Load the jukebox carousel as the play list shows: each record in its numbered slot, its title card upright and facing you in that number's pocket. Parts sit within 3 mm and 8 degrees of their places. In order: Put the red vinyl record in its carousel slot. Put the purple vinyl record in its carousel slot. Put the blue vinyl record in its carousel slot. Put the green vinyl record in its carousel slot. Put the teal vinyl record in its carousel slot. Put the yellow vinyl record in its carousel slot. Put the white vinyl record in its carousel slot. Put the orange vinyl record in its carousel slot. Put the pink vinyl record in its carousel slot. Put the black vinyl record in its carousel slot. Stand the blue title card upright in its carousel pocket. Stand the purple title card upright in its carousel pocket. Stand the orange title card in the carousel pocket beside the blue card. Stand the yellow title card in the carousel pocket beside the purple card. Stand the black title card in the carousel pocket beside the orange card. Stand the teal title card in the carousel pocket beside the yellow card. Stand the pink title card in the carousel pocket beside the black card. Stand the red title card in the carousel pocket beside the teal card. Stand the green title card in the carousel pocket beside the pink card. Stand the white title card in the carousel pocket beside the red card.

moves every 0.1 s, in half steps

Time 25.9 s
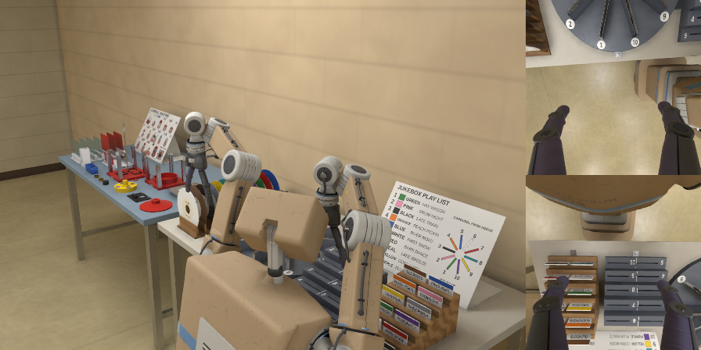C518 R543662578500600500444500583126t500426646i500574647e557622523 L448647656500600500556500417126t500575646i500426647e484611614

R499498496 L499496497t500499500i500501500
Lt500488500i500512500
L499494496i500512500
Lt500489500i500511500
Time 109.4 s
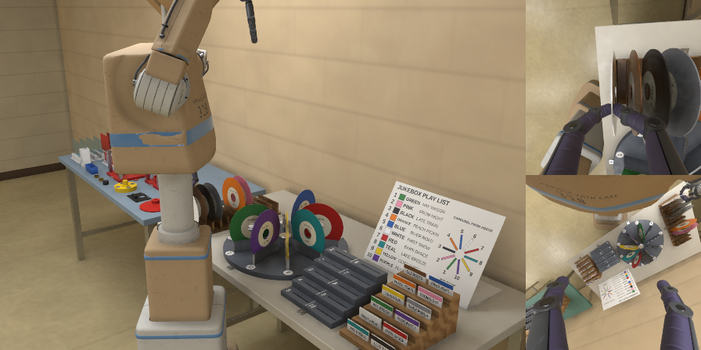C518 R495521633515599501498500600126t500426646i500574647e469485577 L425674742495600497581506559000t500506645i500493646e436550760

hold
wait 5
Re501502504 L498484499e481486500
L498470499e465468497
L497448495e446446493
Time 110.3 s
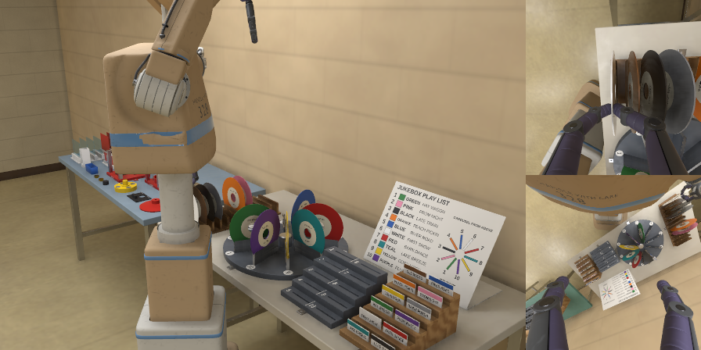C518 R495521633515599501498500600126t500426646i500574647e469485577 L426671742495600497580505559000t500506645i500493646e433547760

L495428496
L499414497
L500408500
L501406503498498499500
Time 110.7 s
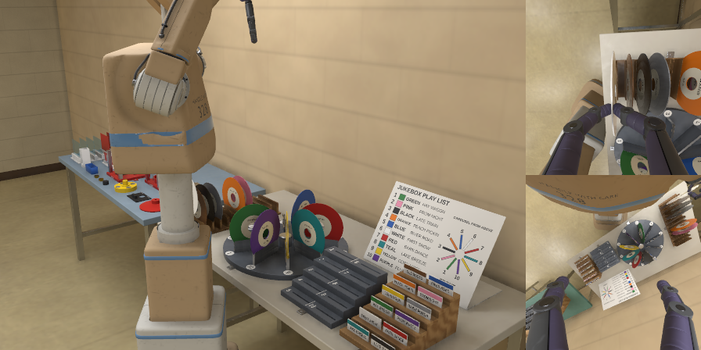C518 R495521632515599501498500600126t500426646i500574647e469485577 L425655742495600497580505559000t500506645i500493646e419530756

L503408503498496499500
L506406506500494500500
L510406509500492500500
L519410513498488499500
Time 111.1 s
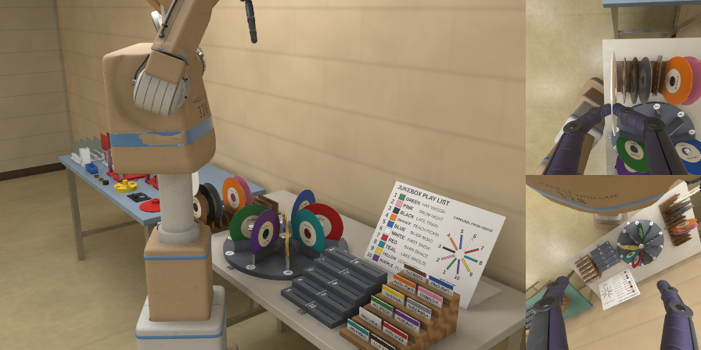C518 R495521632515599501498500600126t500426646i500574647e469485577 L427636744496600497578505562000t500506645i500493646e414512747

L529416516498484499500
L549432516500478500500
L567454514500474500500
L582482506498472499500
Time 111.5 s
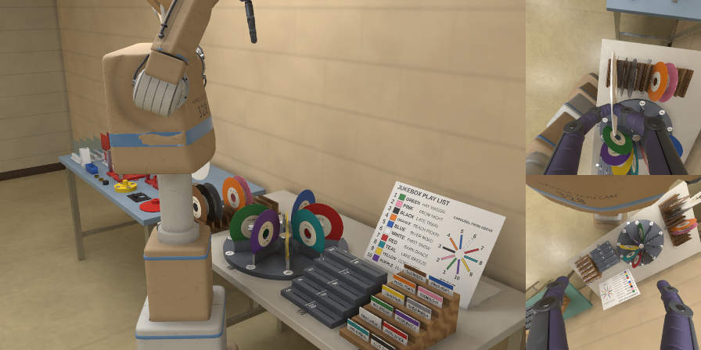C518 R495521632515599501498500600126t500426646i500574647e469485577 L437622747496600497568505573000t500506645i500493646e418501740

L586508494498474499500
L584522481500478500500
L581528472500480500500
L579530465501482498500
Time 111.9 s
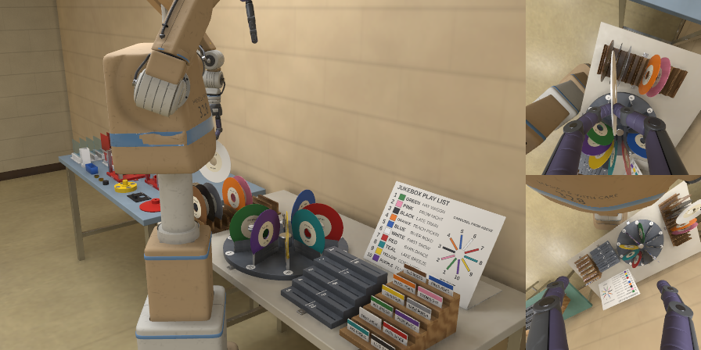C518 R495521633515599501498500600126t500426646i500574647e469485577 L455626745496600495555506583000t500506645i500493646e429508749

L576530460501484498500e545570544
L576530455501484498500
L574528453500486500500
L574526448500486500500
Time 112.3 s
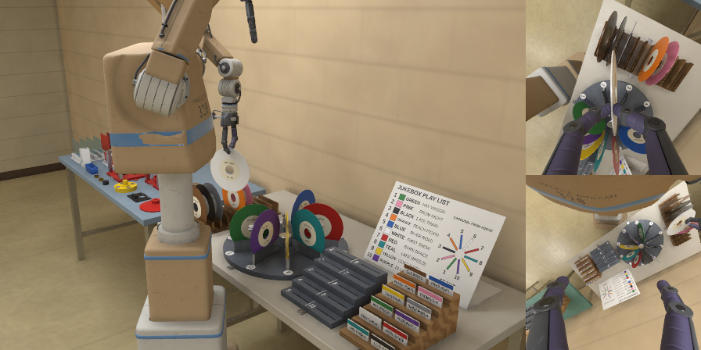C518 R495521632515599501498500600126t500426646i500574647e469484577 L471633736497600495545506589000t500506645i500493646e439524757

L569522449501486498500
L554514459501488498500
L538506468501492498500
L529504476502494501500
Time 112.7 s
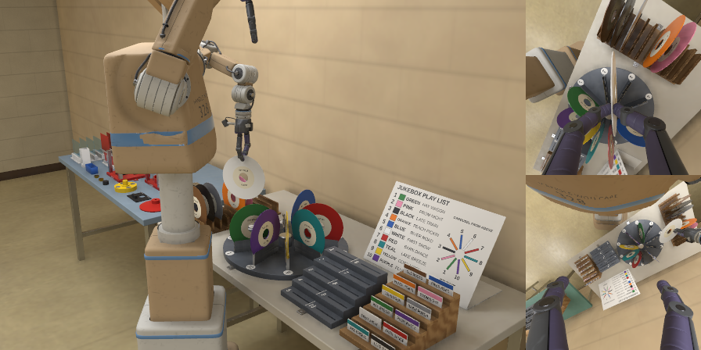C518 R495521633515599501498500600126t500426646i500574647e469484577 L483637728498600494538506592000t500506645i500493646e445546760

L530506474502494501500e529570495
L530506472500494500500e541542490
L537504470500494500500e549516491
L540504467500492500500e554510488
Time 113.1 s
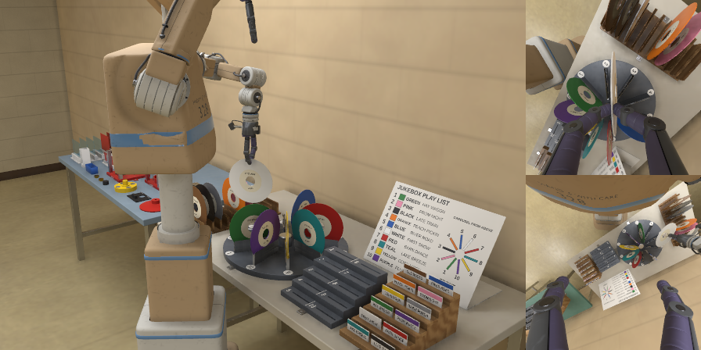C518 R495521633515599501498500600126t500426646i500574647e469485577 L490639722498600494533507594000t500506645i500493646e453556759

L543502464503492499500e557512485
L552504456503488499500e570510479
L565504450501484498500e580510469
L576502447500480500500e583506464
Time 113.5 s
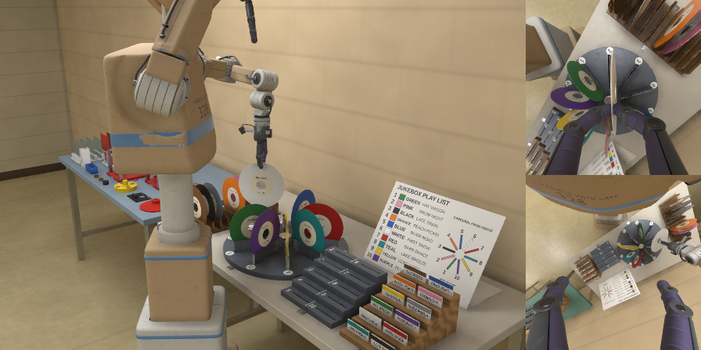C518 R495521633515599501498500600126t500426646i500574647e469485577 L501640714499600494525506597000t500506645i500493646e468559754

L576502447500480500500e581500459
L578504454500476500500e578490456
L583506460501474498500e574480453
L583512472501472498500e563476455
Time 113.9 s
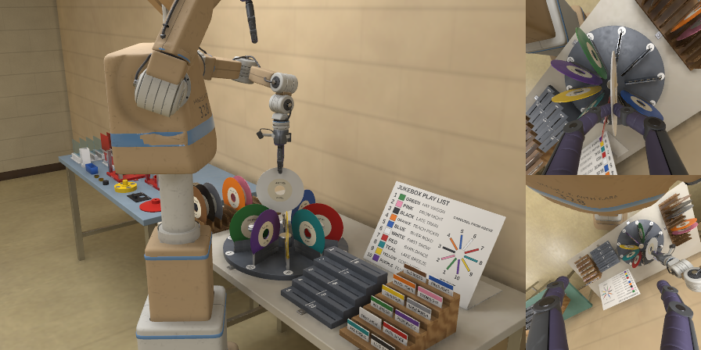C518 R495521632515599501498500600126t500426646i500574647e468485577 L518642705499600494508506599000t500506645i500493646e485557744

L585518484501470498500e558482452
L583524498501470498500e547498454
L582532508501470498500
L574540518501470498500
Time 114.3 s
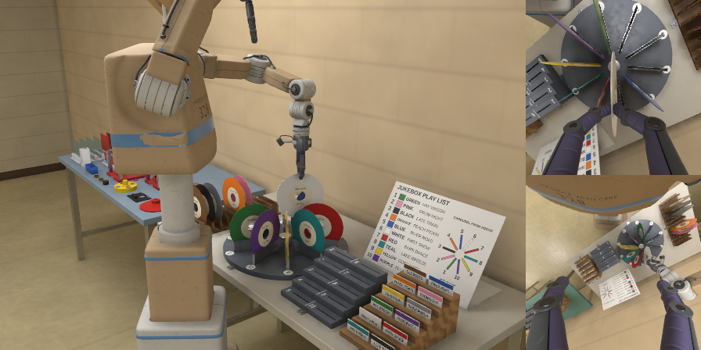C518 R495521632515599501498500600126t500426646i500574647e468485577 L536648704500600494487506599000t500506645i500493646e496556734

L570544523499472497500
L558542523499476497500
L540534519501484498500
L519518513
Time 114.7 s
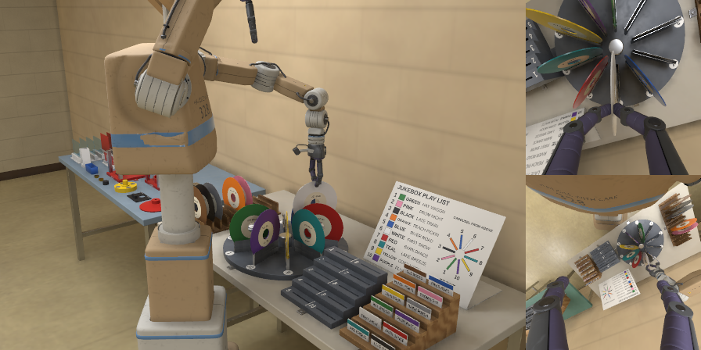C518 R495521633515599501498500600126t500426646i500574647e468485577 L549657709501600494471506595000t500506645i500493646e502561724

L503504503501496498500
L496498499501498498500
hold
hold
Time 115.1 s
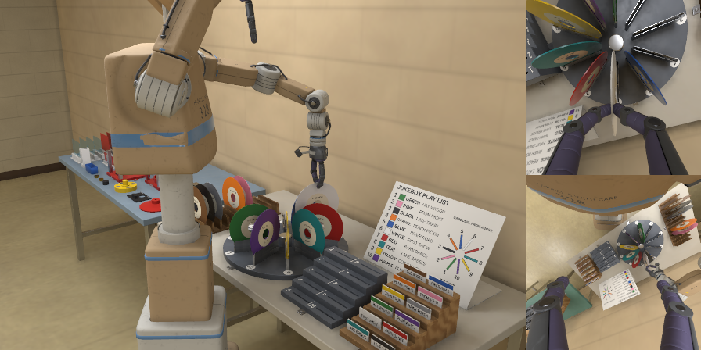C518 R495521633515599501498500600126t500426646i500574647e468485577 L550658709502600494469506595000t500506645i500493646e502562723

hold
hold
L494498498
hold
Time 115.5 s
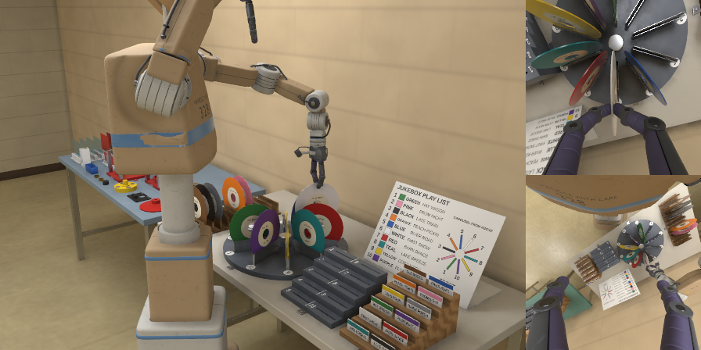C518 R495521632515599501498500600126t500426646i500574647e468485577 L550658710502600494469506595000t500506645i500493646e502562723

hold
hold
L496502499
L497512501499500497500
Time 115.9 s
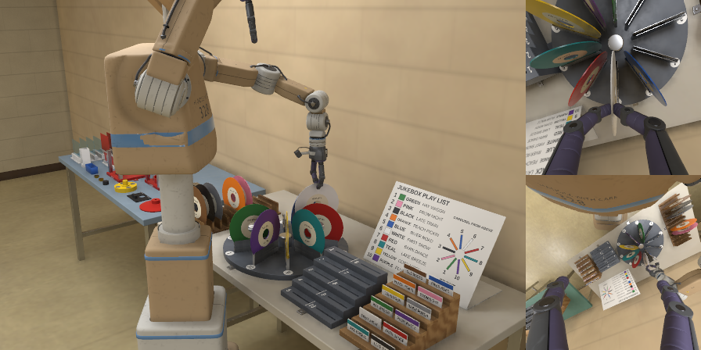C518 R495521632515599501498500600126t500426646i500574647e468485577 L550659710502600494469506595000t500506645i500493646e502563723

L497518501
L498522499
L497526497
L497532497
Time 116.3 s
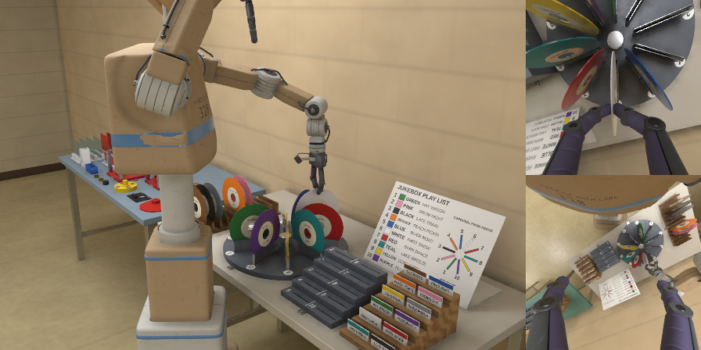C518 R495521633515599501498500600126t500426646i500574647e468485577 L550665710503600493469507595000t500506645i500493646e502566721

L497534497
L496532499
L496518499
hold
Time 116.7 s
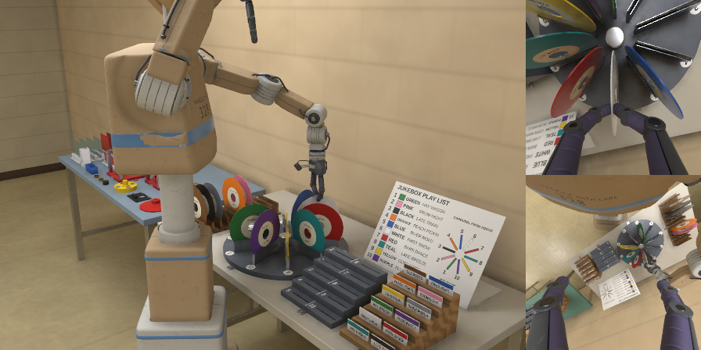C518 R495521632515599501498500600126t500426646i500574647e468485577 L551671710503600493469507595000t500506645i500493646e503571717

hold
hold
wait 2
L494494498
hold
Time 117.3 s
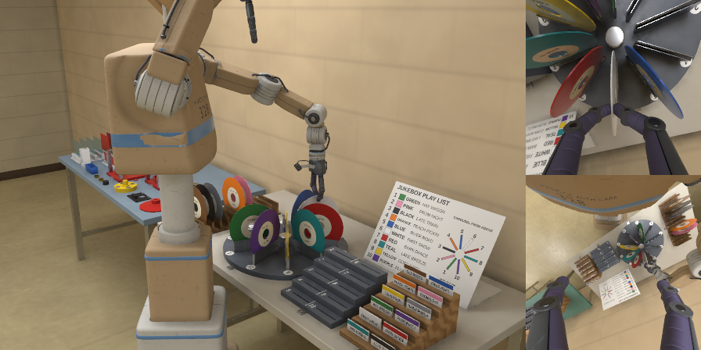C518 R495521632515599501498500600126t500426646i500574647e468485577 L551671710503600493469507595000t500506645i500493646e502571717

L495494496
hold
hold
Lt500489495i500517491
L496498499t500496499i500506498
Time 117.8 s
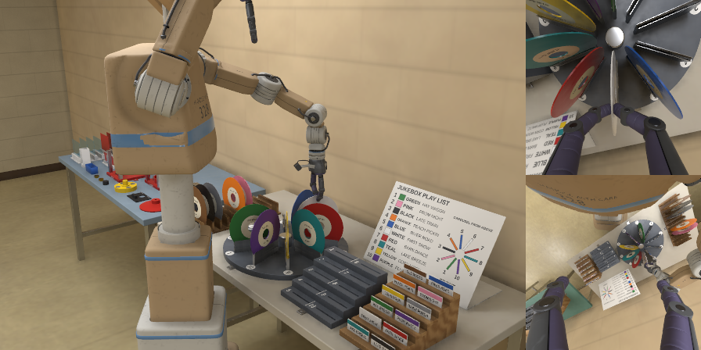C518 R495521632515599501498500600126t500426646i500574647e468485577 L550671710503600493469507595000t500506645i500493646e502570717

Lt500501500i500499500
L495494496t500503500i500497500
L495484496t500505499i500495499
L494470498t500510500i500491500
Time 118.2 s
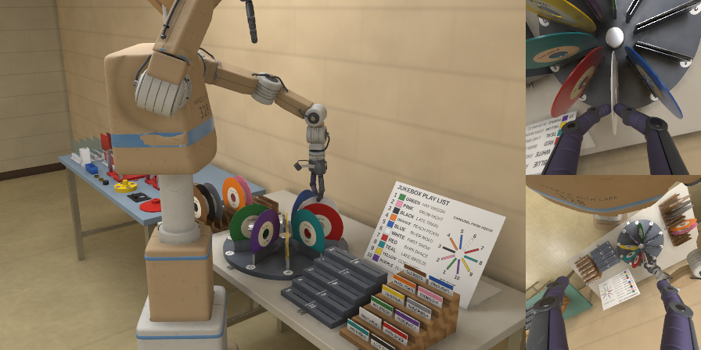C518 R495521632515599501498500600126t500426646i500574647e468485577 L550670710503600493469507595003t500509645i500490646e502570718

L488454504500504500500t500508500i500493500
L477442513500508500500t500505501
L455438527500518500500
L436440542499528502500
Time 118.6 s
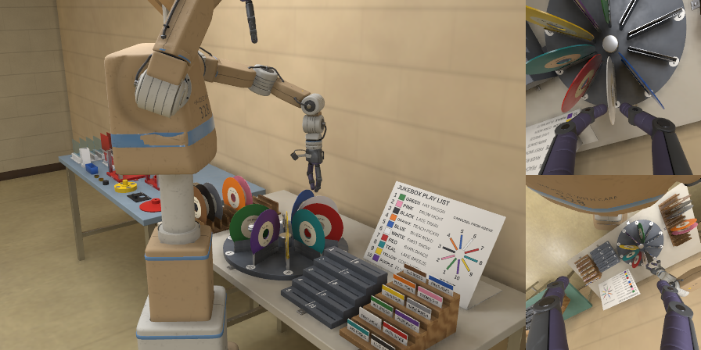C518 R495521632515599501498500600126t500426646i500574647e468485577 L546660713503600493475507597017t500517646i500483646e498563729

L421448554499534502500i500500501
L416458559499536502500e439462571
L416474559500536500500
L412488562500536500500
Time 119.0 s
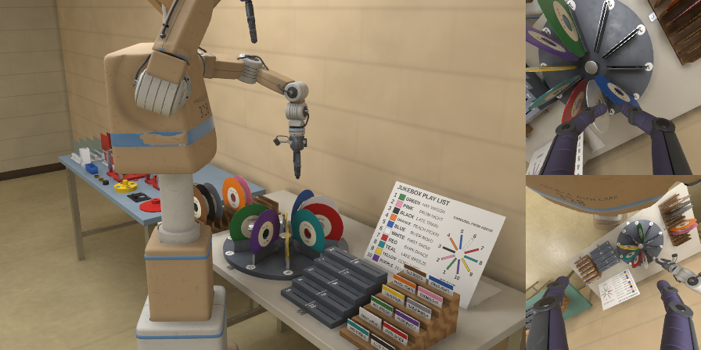C518 R495521633515599501498500600126t500426646i500574647e468484577 L530652725502600493500507600018t500517646i500483647e484556745

L412506564501536503500
L414516562501538503500
L415524561501538503500
L417526559500536500500
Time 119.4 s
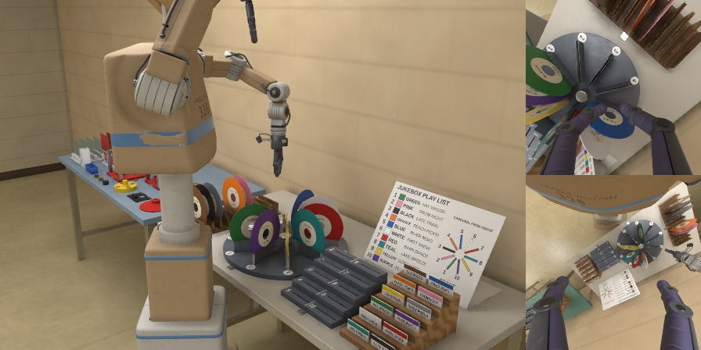C518 R495521633515599501498500600126t500426646i500574647e469484577 L513655739499600494526506596018t500517646i500483647e470554754

L415524561500534500500
L412518562500536500500
L413512560502536501500
L415508561503536499500
